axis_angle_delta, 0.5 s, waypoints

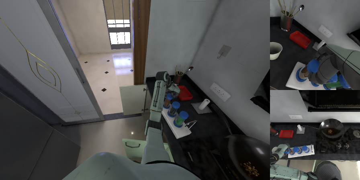R 665 261 178, 0 0 -100, 82 -58 0, 49, tips 19 22 148, 31 89 150, 8 91 150, -13 48 76. Base. Camera 84 62 766, 48 54 -69, 75 -66 0

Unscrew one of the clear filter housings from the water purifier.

position: 0.1 0.0 0.0; rotation: 0.01 0.01 1.00 33.0; gripper: 3.4; thumb: 0.1 1.2 -0.2; index: -0.1 -0.6 -0.1; middle: 0.0 -0.8 -0.2; ring: 0.0 0.1 -0.6
base: 0.0 0.0 0.0
